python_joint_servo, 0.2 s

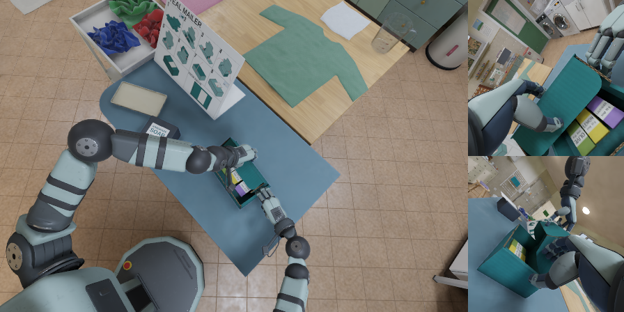R joints 97 22 43 64 -30 -35 -74, 609 -8 969, 11 53 -84, 18 82 54, 45, tips 13 11 104, 17 69 105, 3 68 105, -10 69 102. L joints 124 20 49 87 44 2 -28, 631 124 1028, 6 1 -100, -99 10 -6, 45, tips 12 -11 105, 20 -69 105, 5 -69 105, -8 -34 56. Torso joints 745. Base. Camera 412 -31 1814, 25 23 -94, 79 -61 6
right.servo_j([1.694, 0.383, 0.758, 1.114, -0.521, -0.611, -1.298])
right.gripper.move(0.045)
right.move_thumb(0.013, 0.011, 0.104)
right.move_index(0.017, 0.069, 0.105)
right.move_middle(0.003, 0.068, 0.105)
right.move_ring(-0.010, 0.069, 0.102)
left.servo_j([2.165, 0.350, 0.863, 1.511, 0.767, 0.043, -0.487])
left.gripper.move(0.045)
left.move_thumb(0.012, -0.011, 0.105)
left.move_index(0.020, -0.069, 0.105)
left.move_middle(0.005, -0.069, 0.105)
left.move_ring(-0.008, -0.034, 0.056)
torso.move(0.745)
base.move(0.000, 0.000, 0.000)

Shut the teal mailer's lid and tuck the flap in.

right.servo_j([1.682, 0.388, 0.744, 1.138, -0.531, -0.588, -1.317])
right.move_index(0.017, 0.068, 0.105)
left.servo_j([2.155, 0.448, 0.867, 1.739, 0.709, 0.347, -0.441])
left.gripper.move(0.044)
left.move_thumb(0.012, -0.012, 0.104)
left.move_index(0.020, -0.068, 0.105)
left.move_ring(-0.008, -0.034, 0.055)
